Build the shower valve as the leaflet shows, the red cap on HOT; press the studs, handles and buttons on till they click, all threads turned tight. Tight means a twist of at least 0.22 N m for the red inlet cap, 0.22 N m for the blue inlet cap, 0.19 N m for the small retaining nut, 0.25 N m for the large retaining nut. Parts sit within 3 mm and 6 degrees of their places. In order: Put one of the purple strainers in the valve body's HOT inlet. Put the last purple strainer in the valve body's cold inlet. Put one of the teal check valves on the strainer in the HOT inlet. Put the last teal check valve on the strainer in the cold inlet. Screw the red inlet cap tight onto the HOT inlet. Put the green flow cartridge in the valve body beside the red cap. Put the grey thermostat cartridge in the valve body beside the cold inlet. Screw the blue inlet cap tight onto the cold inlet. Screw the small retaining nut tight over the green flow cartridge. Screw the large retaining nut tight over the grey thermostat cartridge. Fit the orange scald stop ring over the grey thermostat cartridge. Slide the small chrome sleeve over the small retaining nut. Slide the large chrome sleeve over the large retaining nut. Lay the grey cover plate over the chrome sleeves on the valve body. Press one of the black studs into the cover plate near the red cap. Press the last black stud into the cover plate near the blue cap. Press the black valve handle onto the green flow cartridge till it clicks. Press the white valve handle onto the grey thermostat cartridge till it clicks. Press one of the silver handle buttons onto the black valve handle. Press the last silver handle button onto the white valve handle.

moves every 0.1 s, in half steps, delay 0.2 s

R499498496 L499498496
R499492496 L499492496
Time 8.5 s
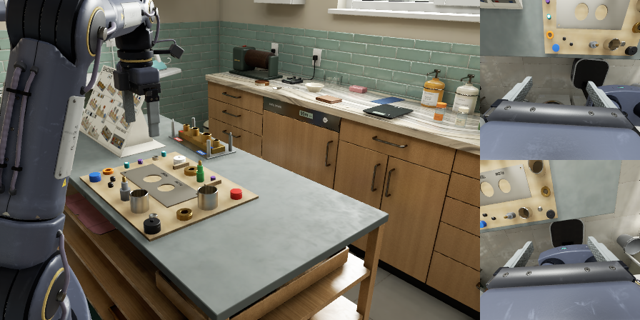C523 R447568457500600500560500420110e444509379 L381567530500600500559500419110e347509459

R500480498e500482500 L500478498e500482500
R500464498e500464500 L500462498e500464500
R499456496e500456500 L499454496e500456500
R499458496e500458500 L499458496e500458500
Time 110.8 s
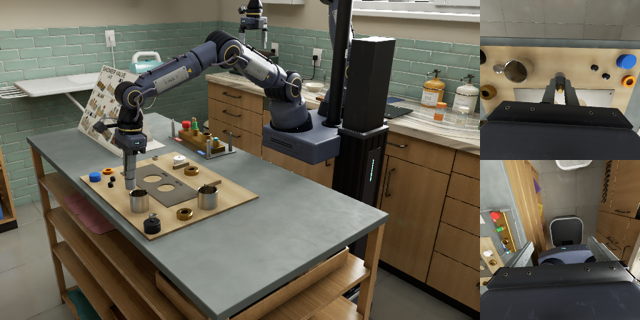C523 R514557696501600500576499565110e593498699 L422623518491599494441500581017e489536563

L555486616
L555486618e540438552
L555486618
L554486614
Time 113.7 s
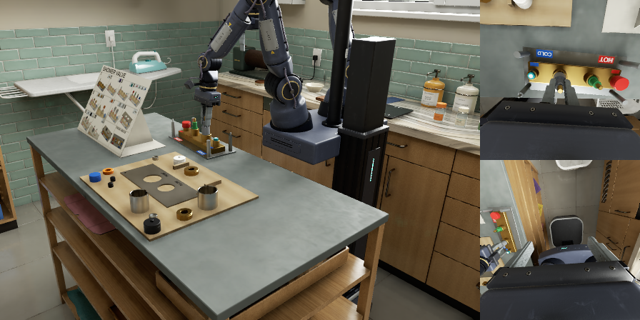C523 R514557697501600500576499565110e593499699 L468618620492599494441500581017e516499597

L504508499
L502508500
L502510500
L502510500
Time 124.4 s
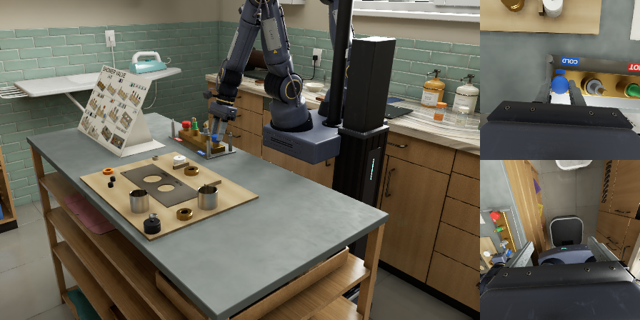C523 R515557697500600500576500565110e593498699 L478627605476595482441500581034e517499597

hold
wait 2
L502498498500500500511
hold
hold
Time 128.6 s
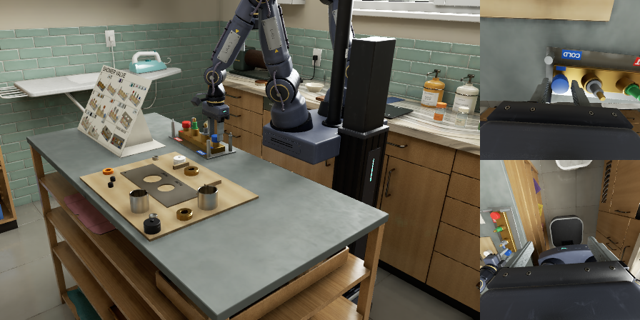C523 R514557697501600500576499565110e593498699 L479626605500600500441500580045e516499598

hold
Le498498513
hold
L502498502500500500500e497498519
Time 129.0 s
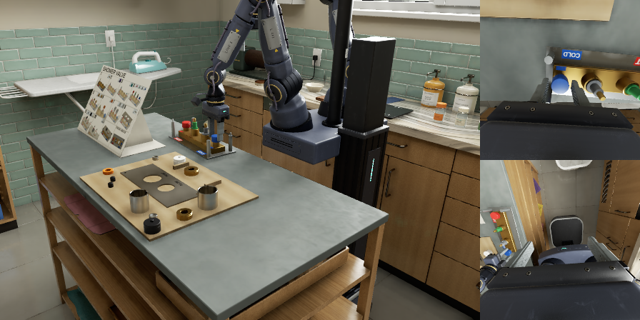C523 R514557697501600500576499565110e593498699 L479626605500600500441500581045e515498599

L502500500500472500500e496498523
L502500500500434500500
L502500500500410500500
L502498500500406500500
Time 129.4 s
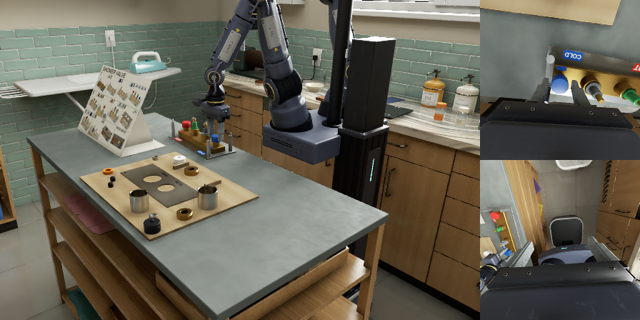C523 R514557697501600500576499565110e593498699 L478626606500600500430500571045e515498603

L504498499500406500500
L504500499500404500500
L502500500500404500500
L502500500500406500500
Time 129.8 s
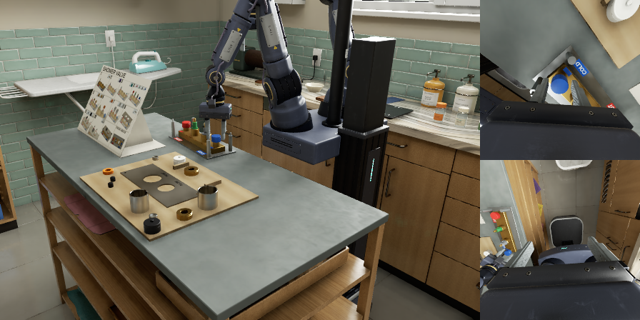C523 R514557697501600500576499565110e593499699 L479626605500600500400500508045e514498609

L502500500500406500500
L504500499500408500500
L504500499500406500500
L502500500500406502500
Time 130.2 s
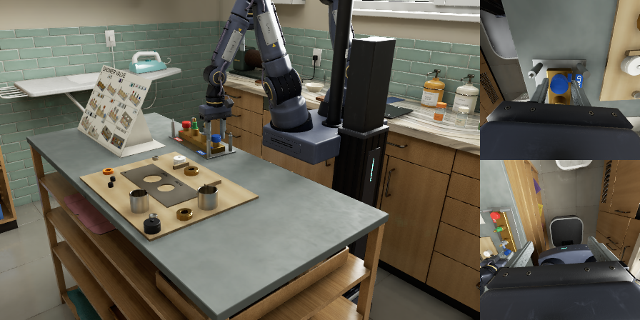C523 R514557697501600500576499565110e593499699 L478627605500600500419500441045e511498620

L502500500500408502500
L504500499500408500500
L502498500500434500500
L502498500500474500500
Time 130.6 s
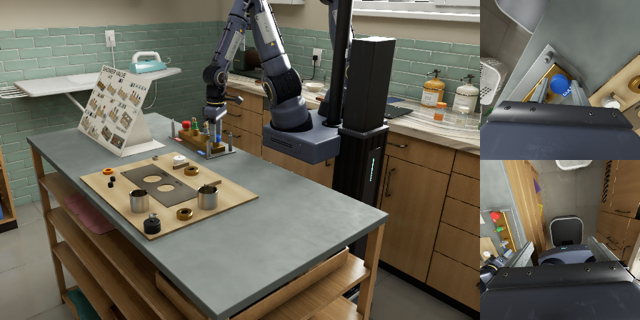C523 R514557697500600500576499565110e593499699 L479627605500600500478500402045e508501632

hold
L504498499500500500478
L502498500
hold
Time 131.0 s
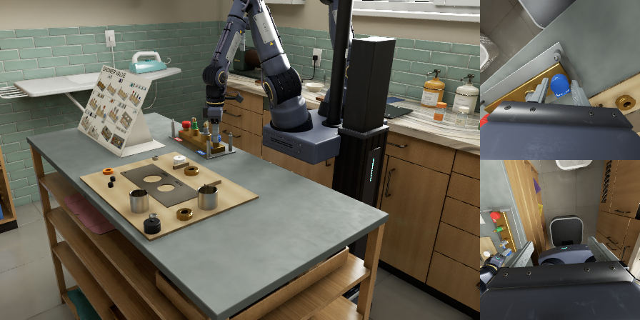C523 R514557697500600500576499565110e593498699 L479627605500600500499500400045e507503638

hold
hold
hold
hold
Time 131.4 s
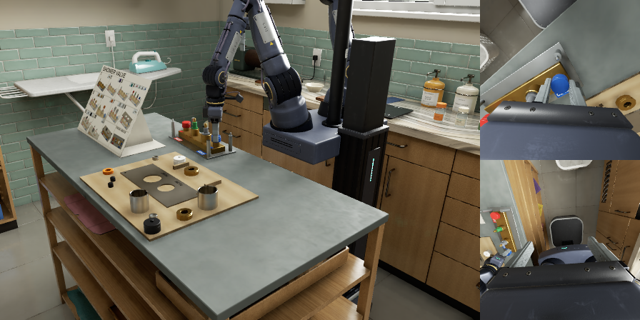C523 R514557697500600500576499565110e593498699 L479627606500600500499500400034e507503638

hold
L504500497500546500500
L504500497500592500500e512480441
L504500497500608500500
L504500497500610500500
L504500497500610502500
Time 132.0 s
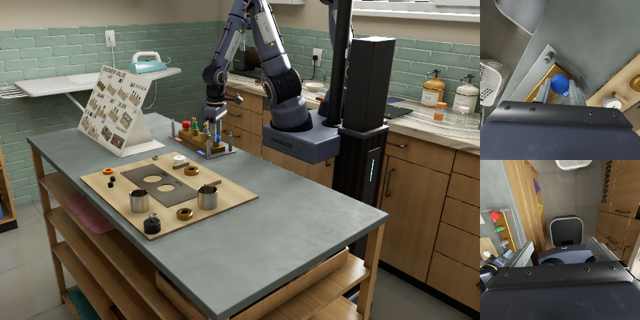C523 R514557697500600500576499565110e593498699 L479627606500600500458500409034e508501632

L502500498500610502500
L502500498500610500500
L501500496500610500500
L501500496500610502500
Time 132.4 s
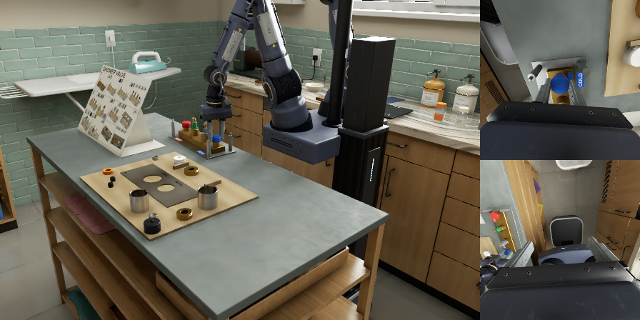C523 R515557697500600500576500565110e593498699 L479627606500600500405500468034e511498619

L501500496500612502500
L501500496500612502500
L499500496500610502500
L499500496500610502500
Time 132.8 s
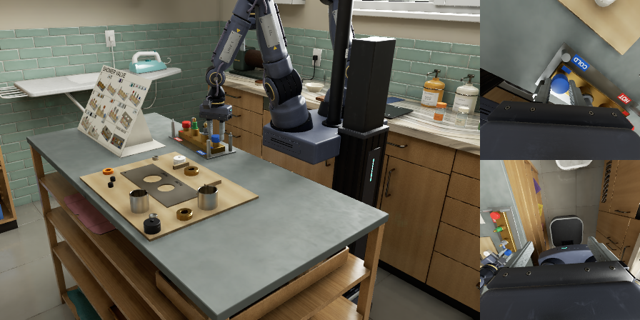C523 R515557697500600500576500565110e593499699 L479627606500600500412500548034e513498609

L499500496500610502500
L499500496500608502500
L500500498500608502500
L500500498500608502500
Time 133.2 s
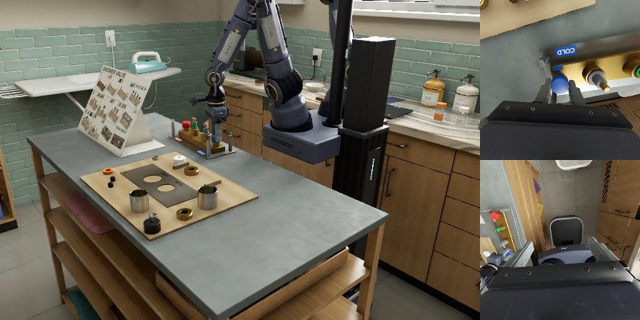C523 R515557697500600500576500565110e593499699 L479627606501600500474500597034e513498604

L500500498500610502500
L500500498502610502500
L500500498502610502500
L500500498500610502500
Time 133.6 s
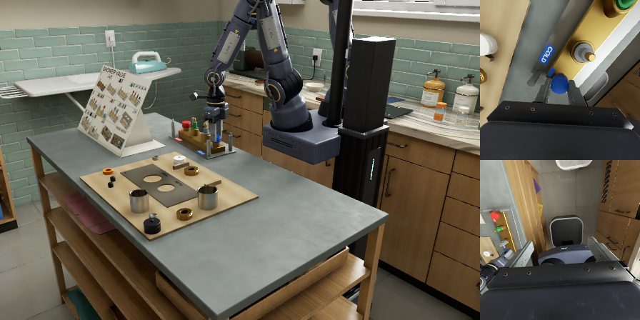C523 R515557697500600500576499565110e593499699 L479627606501600500552500585034e514499602

L500500500500612500500
L500498500500610500500
L500498500500608502500
L500498500500610500500
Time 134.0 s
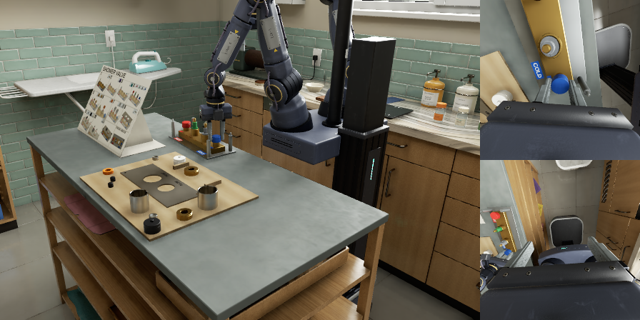C523 R514557697500600500576499565110e593499699 L479627605501600500598500521034e514499601

L502498500500608500500
L502498500500610502500
L502498500500608500500
L502498500500610500500
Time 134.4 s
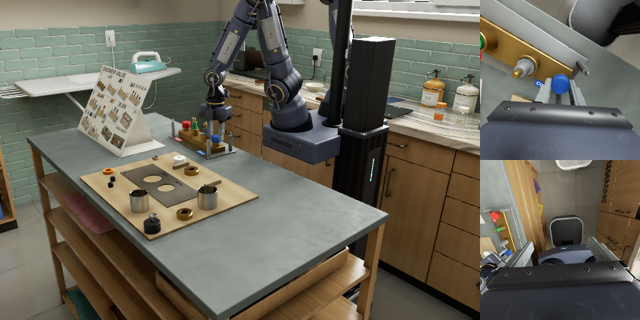C523 R514557697501600500576499565110e593499699 L479627605500600500583499444034e514499600

L502498500500604502500
L502498500500570500500
L504498497500532500500
L504498497500514500500
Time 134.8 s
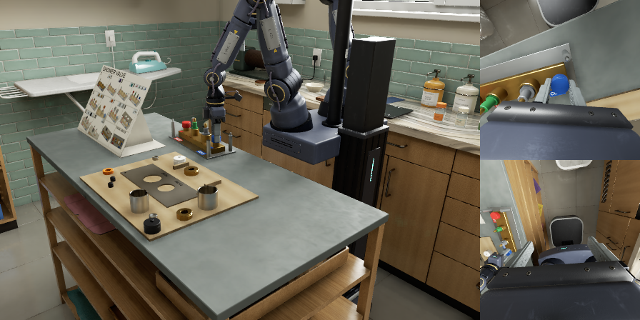C523 R514557697501600500576499565110e593499699 L478627606500600499521499402034e514499600

L504498497500510500500
L504498497500510500500
L504498497500510500500
L504498497500510500500
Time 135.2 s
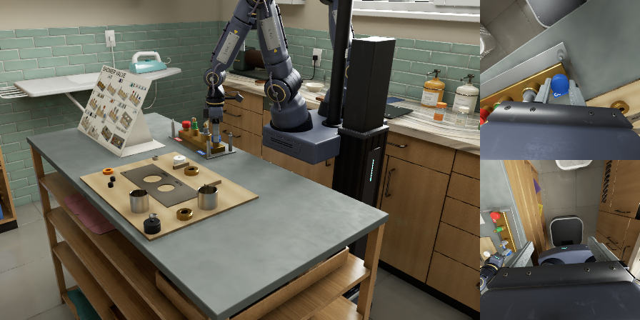C523 R514557697501600500576499565110e593499699 L478627606500600500510500400034e514499600

L504498497500510500500
L504498497500512500500
L504500499500512500500
L504500499500510500500
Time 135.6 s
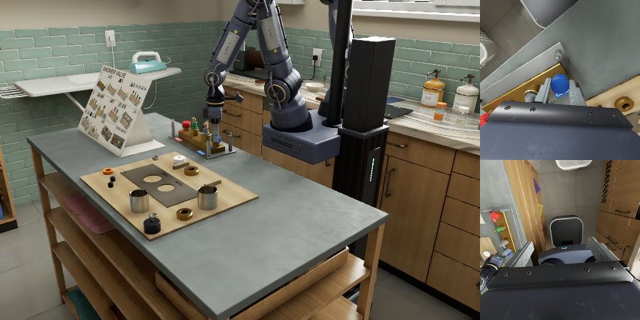C523 R514557697500600500576499565110e593499699 L478627606500600499500499400034e514499600

L504500499500510500500e500502488
L504498497500510500500e503502483
L504498497500508500500e504502485
L504498497500506500500
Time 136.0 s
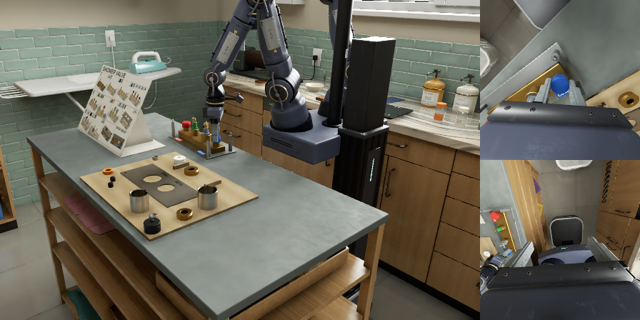C523 R514557697500600500576499565110e593498699 L478627606500600500492500400034e514499599

L502498498500504500500
hold
hold
hold
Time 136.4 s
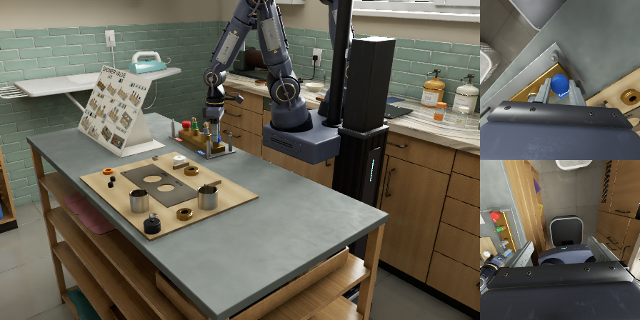C523 R514557697501600500576499565110e593498699 L478628606500600500488500401034e514499597

hold
L502498500
hold
hold
hold
L502498500500500500510
L502498500500500500508
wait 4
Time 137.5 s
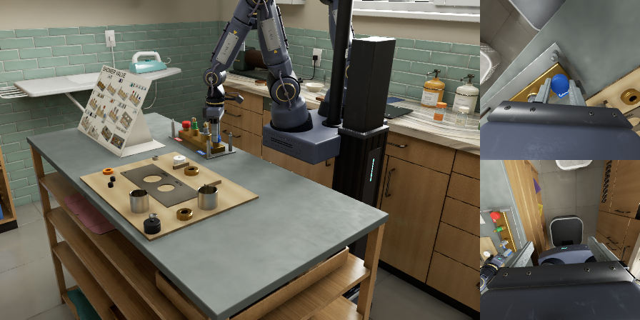C523 R514557697501600500576499565110e593498699 L478628606500600499488499401036e514499597

L504498499500496500500
L504498499500460502500
L504498499500420502500
L504498497500400500500
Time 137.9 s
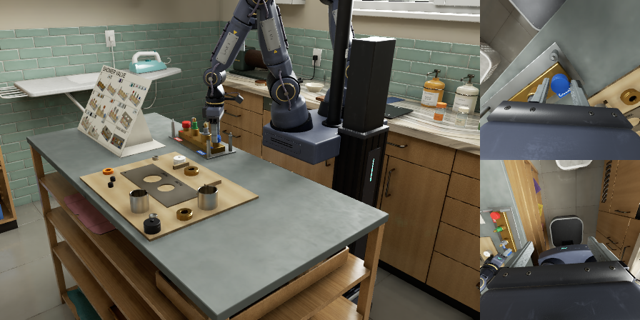C523 R514557697501600500576499565110e593498699 L478627606500600499489500401042e514499597

L502498500500394500500
L502500500500392500500
L502500500500396500500
L502498500500394500500
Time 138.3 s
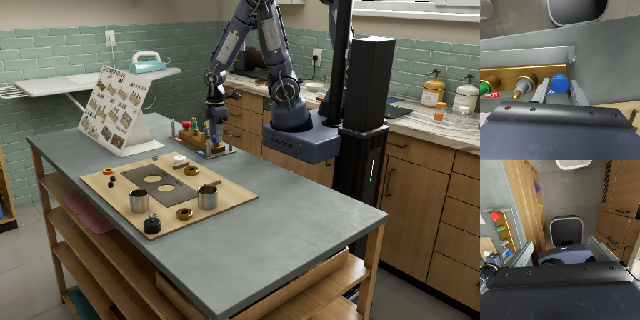C523 R514557697501600500576499565110e593498699 L478627605500600500554500416042e514499597

L504498499500392500500
L504498499500394500500
L502498502500394500500
L502498502500396500500
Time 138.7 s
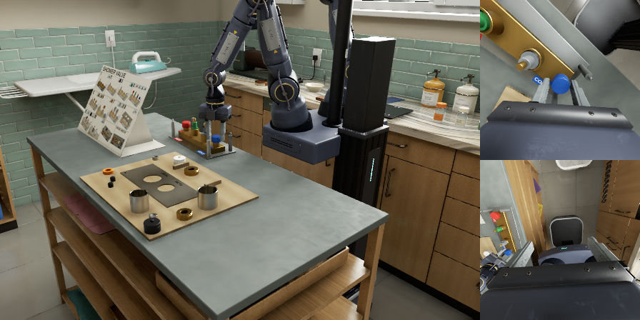C523 R514557697501600500576499565110e593498699 L478628605500600500598499480042e514499598

L502498500500394500500
L504498499500394500500
L502498500500396500500
L502498500500396500500
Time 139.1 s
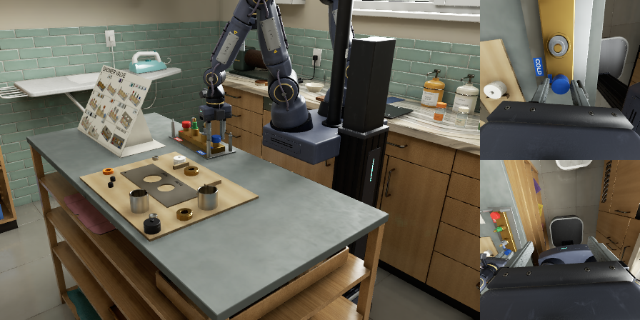C523 R514557697501600500576499565110e593498699 L478627606501600500583499556042e514499598

L502498500500394500500
L504498501500394500500
L504500501500396500500
L502500500500394500500
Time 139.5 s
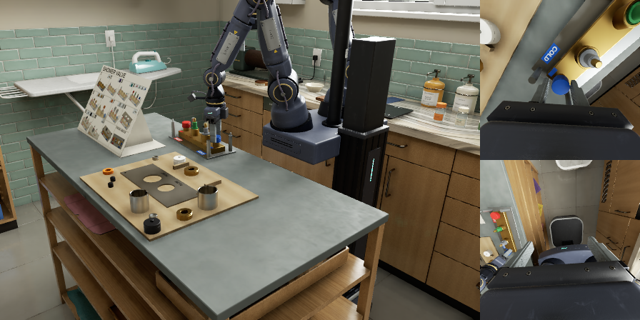C523 R514557697501600500576499565110e593498699 L478627605501600500519500598042e514499598

L502498500500394500500
L502498500500396502500
L504498499500394502500
L504498499500392500500
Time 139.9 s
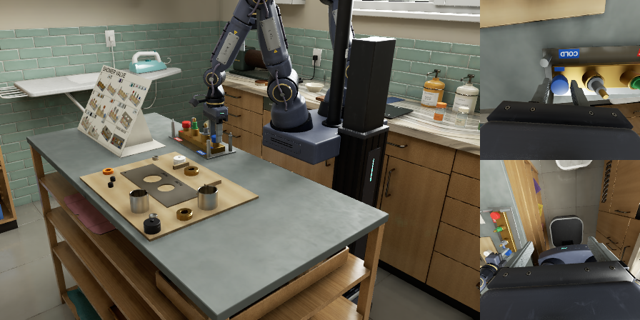C523 R514557697501600500576499565110e593498699 L478628606500600500443500582042e514499598

L504498499500394500500
L502498500500394500500
L502498500500394500500
L502498500500396500500
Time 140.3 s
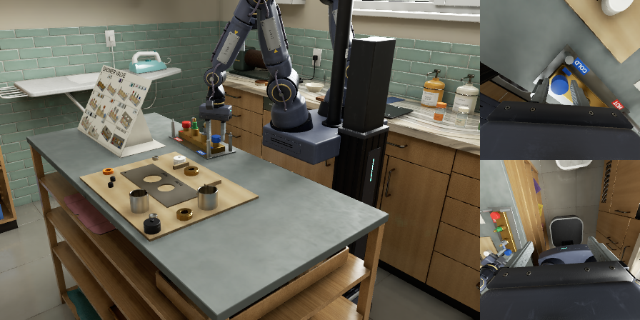C523 R514557697501600500576499565110e593498699 L478627605500600500402500518042e514499598

L502498502500396500500
L504498499500394500500
L504498499500398502500
L502500500500430502500
